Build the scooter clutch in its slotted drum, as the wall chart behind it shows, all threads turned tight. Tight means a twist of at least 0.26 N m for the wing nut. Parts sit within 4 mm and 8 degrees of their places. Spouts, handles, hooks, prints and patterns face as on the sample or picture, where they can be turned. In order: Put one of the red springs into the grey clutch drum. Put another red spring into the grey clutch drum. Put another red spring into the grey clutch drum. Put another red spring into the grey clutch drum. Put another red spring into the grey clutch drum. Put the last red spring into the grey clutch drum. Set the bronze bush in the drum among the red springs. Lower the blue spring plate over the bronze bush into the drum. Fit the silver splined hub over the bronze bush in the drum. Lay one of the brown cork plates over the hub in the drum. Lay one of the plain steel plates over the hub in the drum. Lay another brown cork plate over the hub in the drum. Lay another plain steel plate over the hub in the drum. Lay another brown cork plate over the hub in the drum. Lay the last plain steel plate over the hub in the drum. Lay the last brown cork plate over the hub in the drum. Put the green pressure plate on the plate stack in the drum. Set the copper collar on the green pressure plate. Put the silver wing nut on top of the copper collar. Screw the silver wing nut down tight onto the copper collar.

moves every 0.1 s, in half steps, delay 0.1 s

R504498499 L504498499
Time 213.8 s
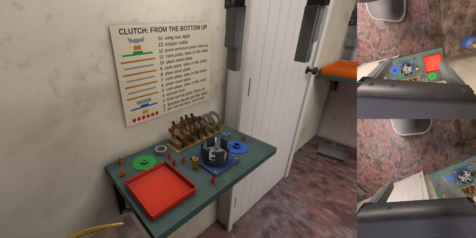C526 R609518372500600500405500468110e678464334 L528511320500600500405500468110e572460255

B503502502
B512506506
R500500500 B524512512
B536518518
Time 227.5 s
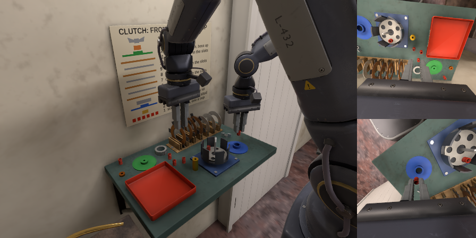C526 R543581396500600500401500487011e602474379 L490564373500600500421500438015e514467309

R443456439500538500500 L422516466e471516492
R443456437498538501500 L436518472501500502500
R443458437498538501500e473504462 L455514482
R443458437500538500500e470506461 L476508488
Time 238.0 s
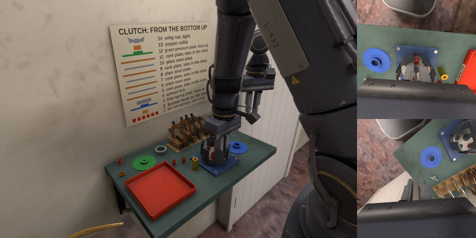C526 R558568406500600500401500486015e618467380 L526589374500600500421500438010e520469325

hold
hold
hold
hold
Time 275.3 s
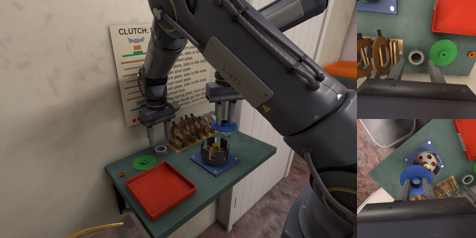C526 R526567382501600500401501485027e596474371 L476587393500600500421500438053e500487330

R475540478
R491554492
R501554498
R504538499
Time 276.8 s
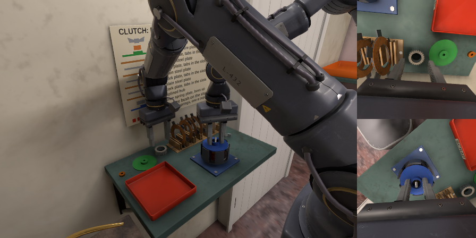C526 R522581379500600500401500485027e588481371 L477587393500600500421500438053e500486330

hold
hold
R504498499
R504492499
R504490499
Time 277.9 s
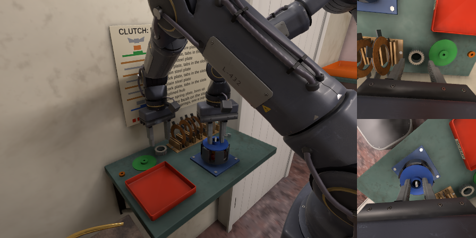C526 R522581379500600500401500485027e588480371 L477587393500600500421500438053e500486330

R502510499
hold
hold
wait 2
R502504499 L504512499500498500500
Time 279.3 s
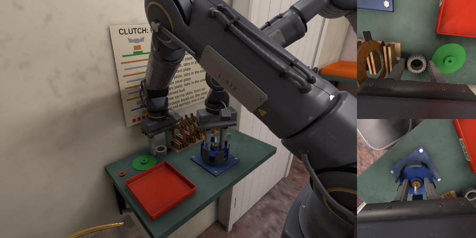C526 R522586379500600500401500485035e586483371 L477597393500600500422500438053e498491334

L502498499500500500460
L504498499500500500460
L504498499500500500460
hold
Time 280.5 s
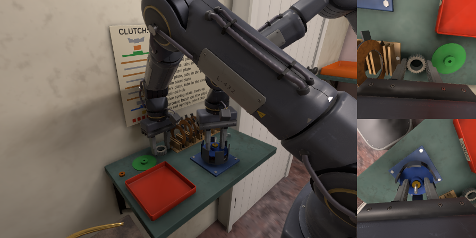C526 R522586379501600500401501485035e586483371 L477597393500600500422500438044e497491333

R504470501 L502496499
R507448502 L502484499
R512432507 L502468499
R526426520e545468512 L504442499
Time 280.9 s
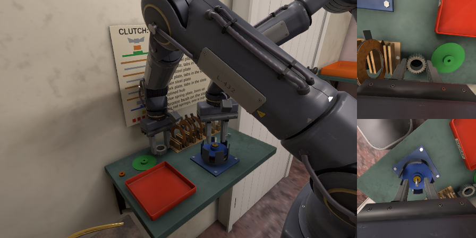C526 R522578380500600500401500485035e589480370 L477595393500600500422500438044e497491333

R545430533 L504424499
R562440549 L510410497
R572456554500500500500 L521410494
R577476557 L546430487
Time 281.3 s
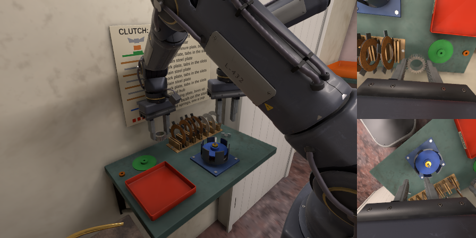C526 R532564388500600500401500485035e600472373 L478579392500600500422500438044e501484328

R580492561 L571452480
R578510561 L590474474
R572522556 L596486471
R561524547 L599490470
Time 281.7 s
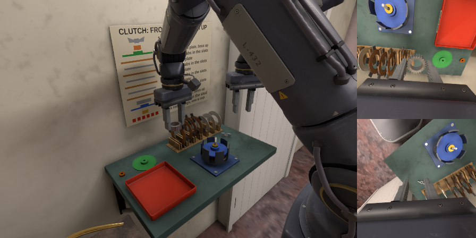C526 R551565402500600500401500485035e615468379 L496570387500600500422500438044e510473320

R545518535 L596490473
R529512521 L596494473
R515508510 L592502472
L571520478
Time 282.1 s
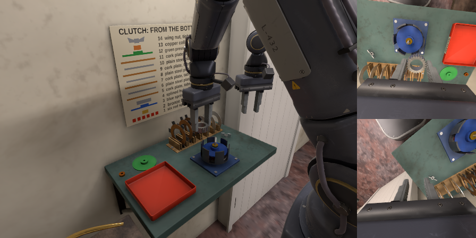C526 R557568407500600500401500485035e618468381 L516569381500600500422500438044e516467316

R502498499 L548538486
L525548493
L510548497
L504534499
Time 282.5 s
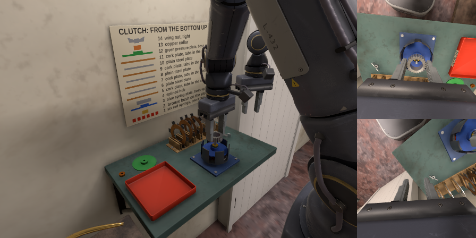C526 R557568407500600500401500485035e618468381 L522578379500600500422500438044e517468319

L501516498
L501504498
hold
hold
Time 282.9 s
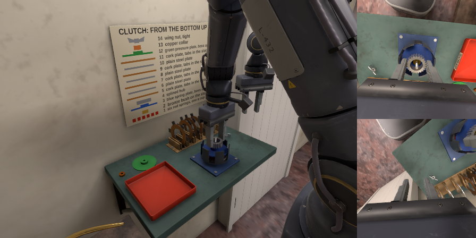C526 R557568407500600500401500485035e618467381 L522581379500600500422500438044e516470322

hold
L500502500491500492500
L498506499486504487500
R502500499 L498508499488516489500
L501504498499528496500
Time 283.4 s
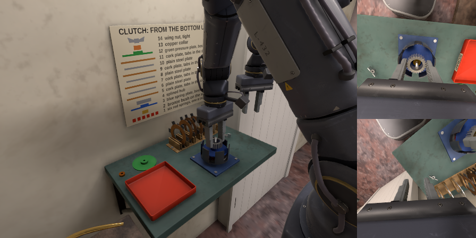C526 R557568407500600500401500485035e618467381 L522583379506600493420501440044e513473325

L503504497507534502500
L501502498510534506500
L501500498505522505500
L502500499
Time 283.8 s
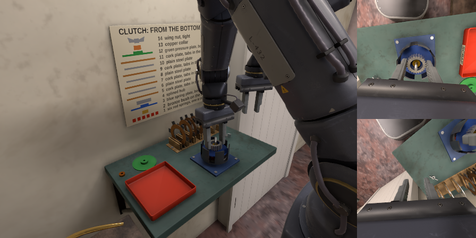C526 R558568407500600500401500485035e618467381 L522584379504600496409502458044e513472324

hold
hold
L502502499505500503500
L502508499508500506510
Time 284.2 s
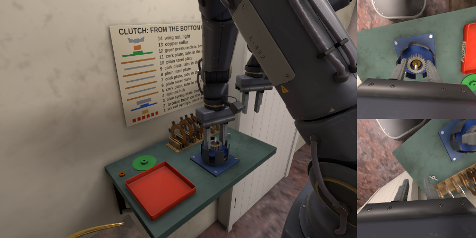C526 R558568407500600500401500485035e618467381 L522584379503600496408501461044e513472324

L502506499507500504508
hold
hold
hold
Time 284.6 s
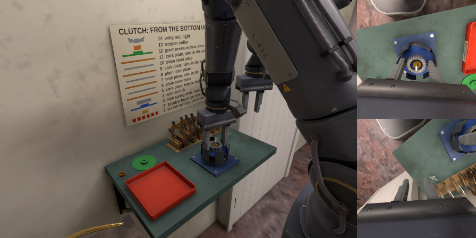C526 R558568407500600500401500485035e618467381 L522585379500600501408501461052e514472323

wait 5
L502496499
L501484498
L501466498
L499440498
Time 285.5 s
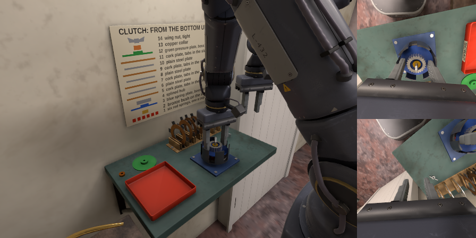C526 R557568407500600500401500485035e618467381 L522583379500600500408501461052e514470321

R499498498501500502482 L496422499500498500489
R487498499505496503500 L475432499500496500500
R473500499510490506500 L449462498498494501500
R452500501517482508500 L422496497498490501500e475512493
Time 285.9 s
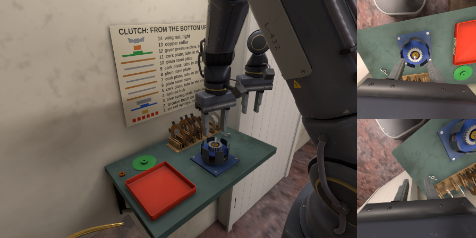C526 R556568407499600502401499483035e617468380 L518570379500600501409501459052e515467313

R438500501521478509500 L408524497500488500500
R432500501524476510500 L401538497500488500500
R430498501524476512500 L401540497501486502500
R430496501524474512500 L401540497501486502500
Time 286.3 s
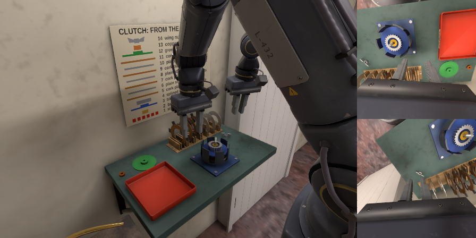C526 R542569408491598517406497467017e610469377 L498575379501600500413501452041e508472315

R432498501526474511500 L401540497501486502500
R434498500524476512500 L402538499501486502500
R434498500524476510500 L406538498501488502500
R438498501524478510500 L418532498500490500500
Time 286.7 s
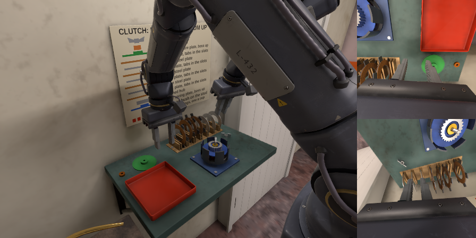C526 R527568408479593531414497450017e602471372 L477583379500600500418500443041e500481320

R442496500521480509500 L435526498502492499500
R462496498512486507500 L460514499501494502500
R484498501507492504500 L481506499501496502500
R496498501
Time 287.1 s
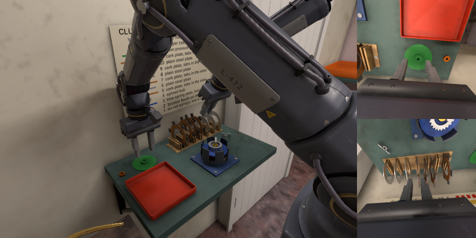C526 R517568408471587539420500440017e597473369 L465589379501600500421501439041e496486321

L500498500
hold
hold
hold
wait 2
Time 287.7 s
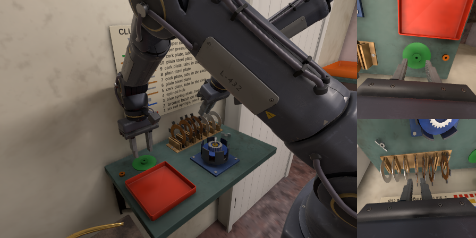C526 R516568408469587540421500438017e596473368 L464589379500600500422501438041e495486321

R504498499 L504498499
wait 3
R499508504
R496518507
R494524510
R494522510499500502500
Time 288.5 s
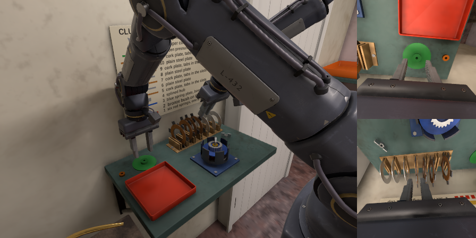C526 R515571410469587540421500438017e594475369 L464589379500600500422501438041e495486321

R494520510
R496512507
R499506502
hold
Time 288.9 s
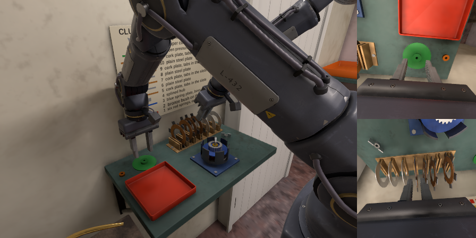C526 R513575411469587539421499438017e592477371 L464589379500600500422501438041e495486321

hold
R504498499500500500483
hold
hold
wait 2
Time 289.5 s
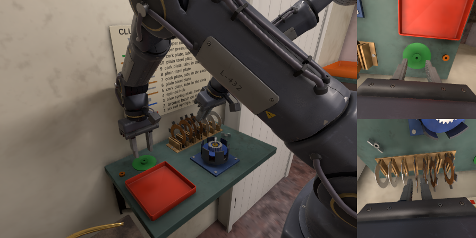C526 R514575411469587539421499438003e592477371 L464589379500600500422501438041e495486321

hold
R502496499
R502482499
R504464501
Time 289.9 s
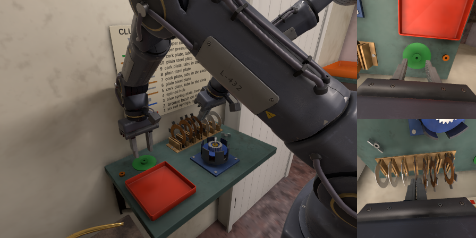C526 R513574411469587539421500438002e593476371 L464589379500600500422501438041e495486321

R506442500495500505500
R510426497491500511500
R515422496485500519500
R520426496479500527500
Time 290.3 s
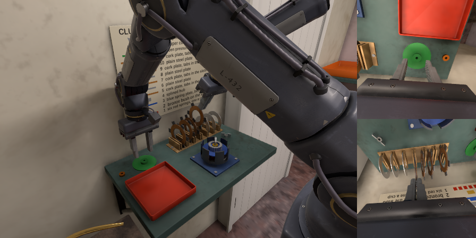C526 R515562411464587535422492439002e599472372 L464589379500600500422501438041e495486321

R522432496475502530500
R523436492475502530500
R524442483475500530500
R524448476475500530500
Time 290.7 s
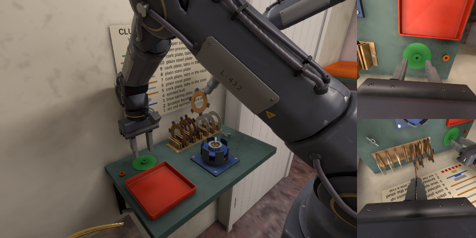C526 R520546409444580519427462444002e622466380 L464589379500600500422501438041e495486321

R524456468475502528500
R525462457475502528500
R526470453475500530500
R528478451475500530500
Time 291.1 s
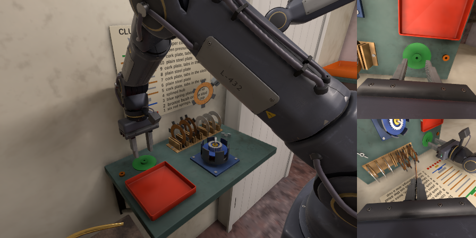C526 R525538401427569505437437454002e637465383 L464589379500600500422501438041e495486321

R524494454475500528500
R522508454473500530500
R520530461475500530500
R517544466475500530500
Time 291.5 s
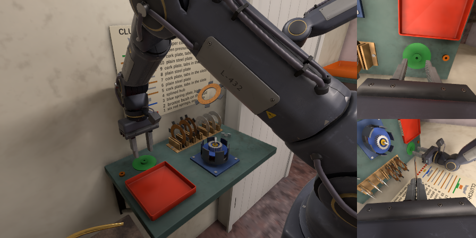C526 R528539393416554496451420466002e646469390 L464589379500600500422501438041e495486321

R516558468475500530500
R517568472473502530500e521650617
R515574471473502530500e516678606
R513572471477500527500e515698583
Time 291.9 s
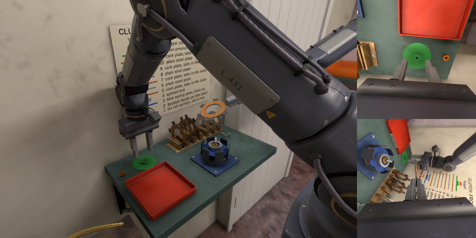C526 R532553386406533489470406482002e652494414 L464589379500600500422500438041e495486321

R511576474478500525500e518704557
R510576476481500522500e520700528
R507572481487500514500e518666503
R503562489493500506500
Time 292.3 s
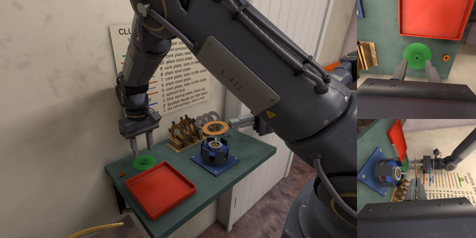C526 R534569382402514486487401497002e656535427 L464589379500600500422500438041e495486321

R502542493
R501524498
R502508499500500500500
hold
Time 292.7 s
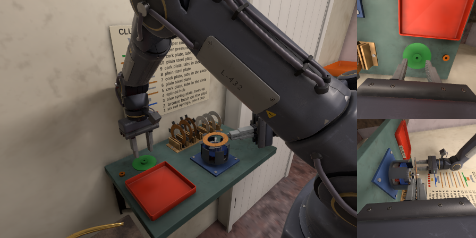C526 R534577381402512486488401498002e658552425 L464589379500600500422500438041e495486321

hold
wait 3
R499498498
hold
hold
